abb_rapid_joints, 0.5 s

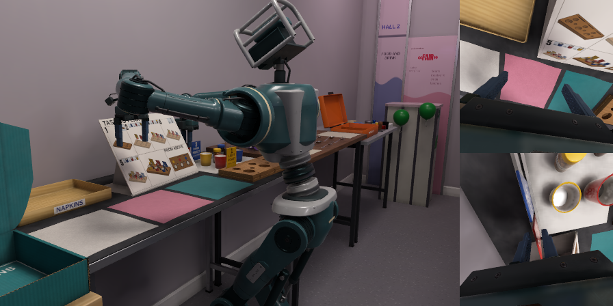R joints 97 29 -102 62 -80 86 125, 593 -221 946, 0 0 -100, -100 5 0, 22. L joints 110 55 -97 101 -77 98 -133, 452 268 1044, 0 0 -100, 0 -100 0, 110. Torso joints 366. Base. Camera -527 1252 1263, 51 -84 -19, -86 -52 0
T_ROB_R: MoveAbsJ [97.3,29.2,-101.9,62.1,-80.3,85.8,124.6], vmax, fine, tool0;
T_ROB_R: g_MoveTo 22.3;
T_ROB_L: MoveAbsJ [110.4,54.7,-96.6,101.1,-76.5,97.7,-133.3], vmax, fine, tool0;
T_ROB_L: g_MoveTo 110.0;
Set_torso [366.2];
Set_base [0.0,0.0,0.0];

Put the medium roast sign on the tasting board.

T_ROB_R: MoveAbsJ [96.4,29.2,-102.0,62.3,-80.8,84.9,124.7], vmax, fine, tool0;
Set_base [-0.2,-0.2,0.0];
